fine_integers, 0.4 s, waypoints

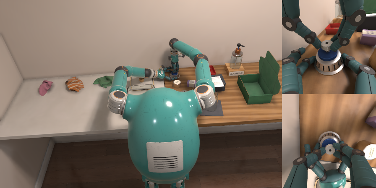R 650 -136 60, -1 -1 -100, -97 -23 1, 16, tips 0 -16 144, 12 17 146, -12 17 146. L 645 -131 19, 24 -92 -31, -97 -21 -14, 78, tips 0 41 146, 12 -69 147, -12 -40 147. Base. Camera -953 37 1216, 76 5 -65, 0 -100 -8
65048,-13580,5980,24536,-19437,22,1597,0,-1600,14432,1152,1725,14575,-1151,1688,14574,64522,-13056,1879,15874,-14168,12845,7837,0,4080,14607,1151,-6911,14682,-1152,-4022,14700,0,0,0

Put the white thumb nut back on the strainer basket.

65147,-13595,5580,24536,-19448,23,124,0,-175,13812,1151,516,14131,-1152,482,14128,64399,-13116,1256,15902,-14266,12814,6335,0,3106,14511,1151,-6901,14690,-1151,-1883,14369,7,-1,0
